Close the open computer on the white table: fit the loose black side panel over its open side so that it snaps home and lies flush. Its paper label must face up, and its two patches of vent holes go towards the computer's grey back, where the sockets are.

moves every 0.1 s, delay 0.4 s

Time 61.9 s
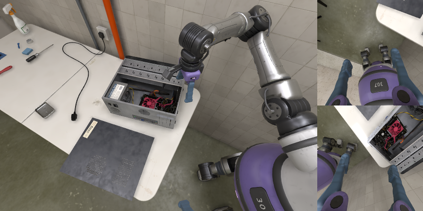C560 R522614340500600500479500598100e584576388 L517622231500600500479500598100e553579161

hold
R500498500 L500498500
R500492500e500492500 L500491500e500492500
R500484500e500484500 L500483500e500483500
R500477500e500478500 L500477500e500478500
R500473500e500475499 L500474500e500477501
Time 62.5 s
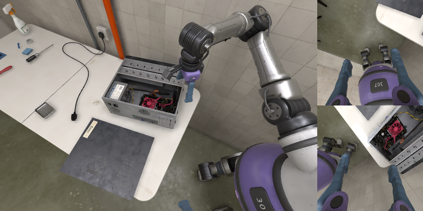C560 R522614340500600500479500598100e584576388 L517621231500600500479500598100e553579161

R500475500e501476499 L500476500e500477501
R500480500e500480500 L500480500e500479500
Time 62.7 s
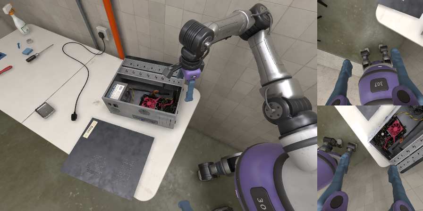C560 R521610341500600500479500598100e584572388 L517617231500600500479500598100e554575161

R500480500e500480500 L500480500e500480500
R500481500e500480500 L500481500e500481500
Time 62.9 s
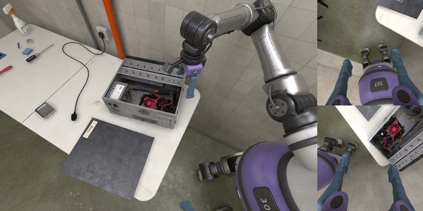C560 R522604341500600500479500598100e584567387 L517611231500600500479500598100e554570161

R500481500e500481500 L500481500e500481500
R500484500e500483501 L500484500e500482499
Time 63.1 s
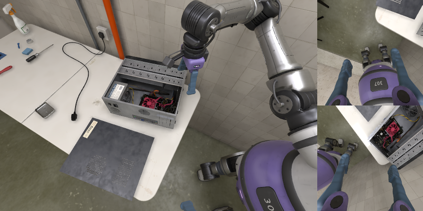C560 R522599341500600500479500598100e584562387 L517607231500600500479500598100e554565161

R500491500e499488502 L500491500e499486499
L500498500
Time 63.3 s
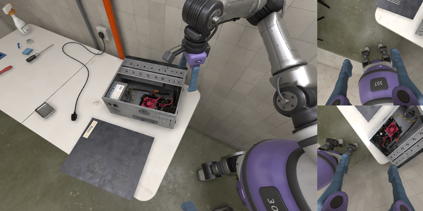C560 R522595341500600500479500598100e584558387 L517602231500600500479500598100e554560161

hold
hold
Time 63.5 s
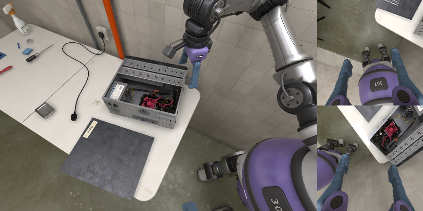C560 R522591341500600500479500598100e584554388 L517598231500600500479500598100e554556161

hold
hold
